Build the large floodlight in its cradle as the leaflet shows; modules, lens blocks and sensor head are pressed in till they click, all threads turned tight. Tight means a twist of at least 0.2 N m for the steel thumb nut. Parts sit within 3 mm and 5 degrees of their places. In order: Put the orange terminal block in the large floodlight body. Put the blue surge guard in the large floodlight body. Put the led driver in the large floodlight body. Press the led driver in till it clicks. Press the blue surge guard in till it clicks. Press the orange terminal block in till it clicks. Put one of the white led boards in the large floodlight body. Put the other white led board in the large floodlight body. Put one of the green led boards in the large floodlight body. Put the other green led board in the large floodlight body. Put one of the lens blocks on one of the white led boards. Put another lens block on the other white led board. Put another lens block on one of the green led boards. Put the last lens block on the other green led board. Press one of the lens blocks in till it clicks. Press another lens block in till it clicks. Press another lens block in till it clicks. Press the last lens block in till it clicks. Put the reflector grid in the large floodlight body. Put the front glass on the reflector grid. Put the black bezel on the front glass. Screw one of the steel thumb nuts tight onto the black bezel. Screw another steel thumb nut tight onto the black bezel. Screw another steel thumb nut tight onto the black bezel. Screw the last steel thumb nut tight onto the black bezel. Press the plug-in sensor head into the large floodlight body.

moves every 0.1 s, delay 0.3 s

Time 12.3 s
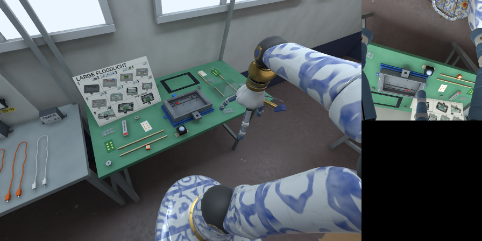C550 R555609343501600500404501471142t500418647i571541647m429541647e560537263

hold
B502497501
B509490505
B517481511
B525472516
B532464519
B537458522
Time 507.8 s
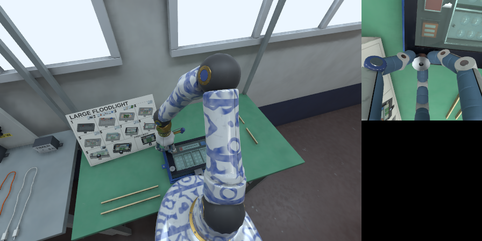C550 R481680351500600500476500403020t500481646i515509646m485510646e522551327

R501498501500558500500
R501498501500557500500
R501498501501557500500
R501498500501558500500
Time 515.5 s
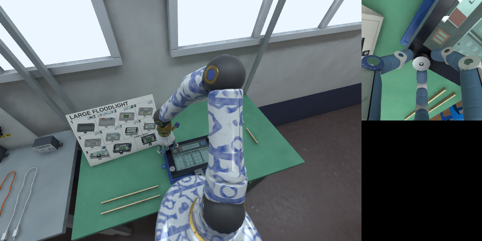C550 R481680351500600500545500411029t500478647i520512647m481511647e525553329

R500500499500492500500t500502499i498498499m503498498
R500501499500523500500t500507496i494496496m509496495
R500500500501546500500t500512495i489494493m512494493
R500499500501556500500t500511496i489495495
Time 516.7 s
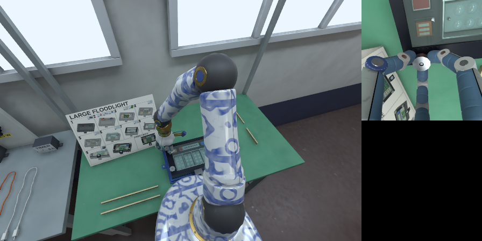C550 R481681351500600499455499411020t500482646i516509646m485510647e519551326

R500498500500558500500
R500499500500558500500
R500498500500558500500m512488492
R500498500500557500500
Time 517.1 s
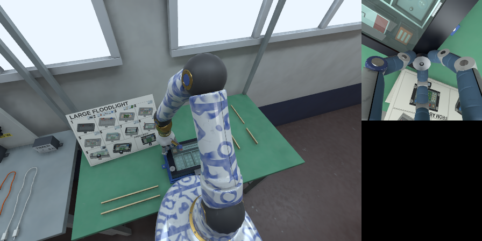C550 R481681351500600499403499477020t500482646i516509647m486510647e512549321

R500499500500557500500
R500498500500558500500
R500498500500558500500
R500498500500557500500
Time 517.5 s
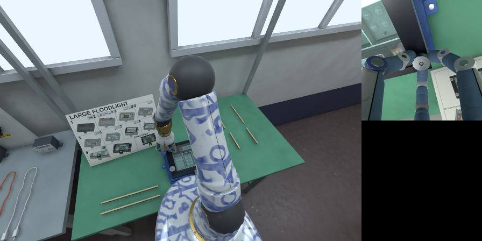C550 R481681351500600499420500560020t500482647i516509646m485509647e505548318

R500498500500557500500
R500498500501558501500
R499498500501558501500
R499498500500558500500
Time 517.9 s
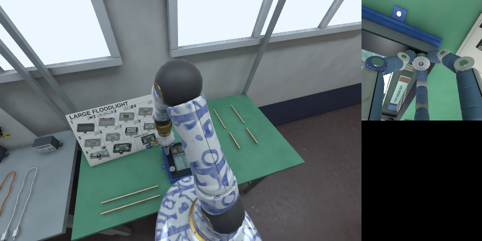C550 R481681351500600499495501600020t500481647i516509646m485509647e499548314

R499498500500557500500
R499498501500557501500
R499498501500558501500
R499498501500557500500
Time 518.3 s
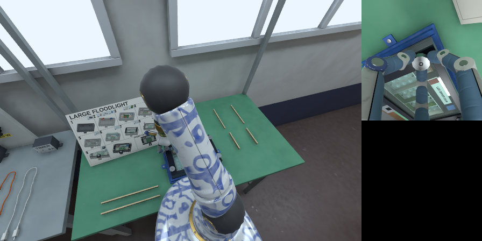C550 R481681351500600499574500568020t500481647i515509646m484509647e492549310

R498498501501557500500i489491493m513488492
R498498501501558500500
R499498501500558501500
R499498501500557501500
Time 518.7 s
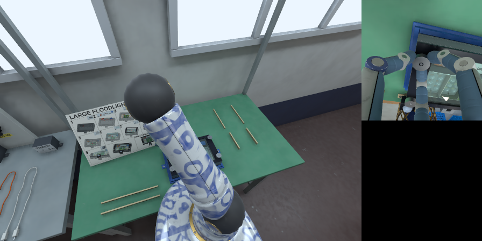C550 R481681351500600499599500487020t500482647i515510646m484510647e485551306

R498498501500553500500
R498498501501533500500
R499498501501512500500
hold
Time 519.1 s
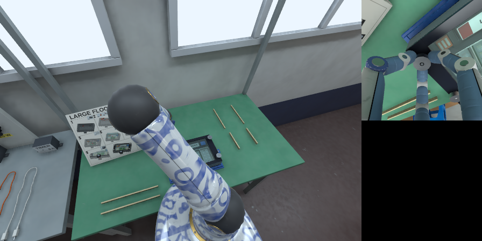C550 R481681351500600499554499416021t500482646i516510647m485510647e477554302

R499497502500499500500
hold
R500500500500500500500t500511495i486490492m511485492
hold
hold
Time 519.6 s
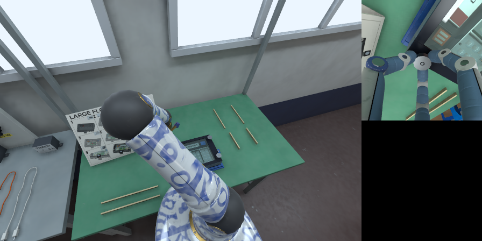C550 R481681351500600500536500407021t500483646i517510647m485511647e474555300

hold
hold
R500500500500500500500
hold
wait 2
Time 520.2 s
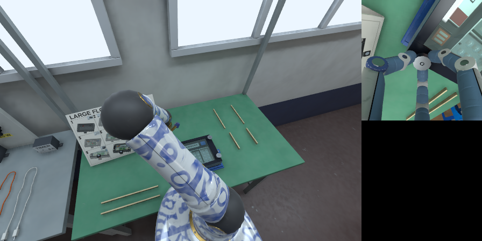C550 R481681351500600499535500406020t500483646i516510647m485510647e474555300

R499498501500520500500t500507497i491494496m508492496
R499497502500536500500t500502499i498499499m502498499
R499497502500506500500t500499500i501500500m499500500
R500498501500465500500t500498500i500500499m498500499
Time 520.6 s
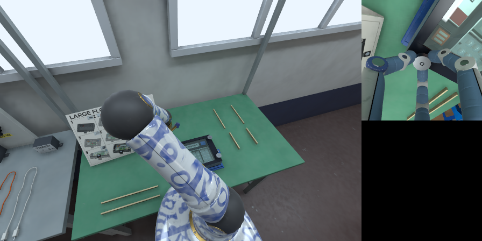C550 R481681351500600499530500405020t500482647i516510647m485510647e474555300

R501499500500445499500t500497500i500499499m498500499
R501500500500441499500t500497500i501499499m498501500
R501500500500442499500t500495500i504502500m495503500
R501500500500443499500i504502500
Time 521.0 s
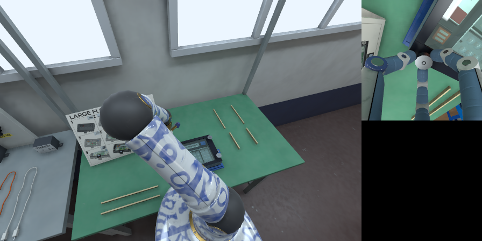C550 R481681351500600500540500408025t500481647i519512647m483511647e474555299

R501500499500442500500t500497500i502501500m496501499
R500500499500442500500m499500500
R500500500500443500500t500499500m500499500
R500500500500443499500
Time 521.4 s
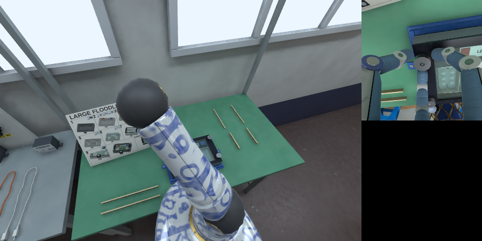C550 R481681351500600500596499473034t500476647i522513647m479514647e482552304

R501500500500443499500
R501500500499443500500
R500500500499443500500
R500500500500443500500
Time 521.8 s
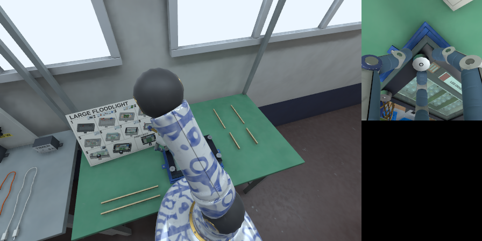C550 R481681351500600500582500557035t500475647i522513647m478513647e489549308

R500500500500443500500
R501500500500442499500
R501500500500443499500
R500500499500442500500
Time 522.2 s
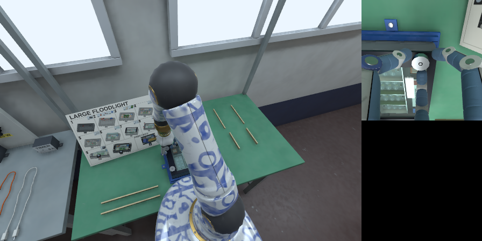C550 R481681351500600500510500600035t500475647i522513647m478513647e496548312

R500500500499443500500
R501500500499442500500
R500500500500442500500
R500500499500444500500
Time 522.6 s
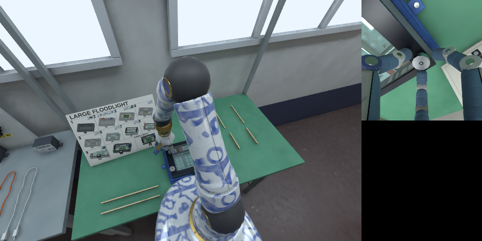C550 R481681351500600500430500571035t500475647i522513647m478513647e503548316

R500500499500443499500
R501500500500443499500
R500500500500443500500
R500500500500443500500
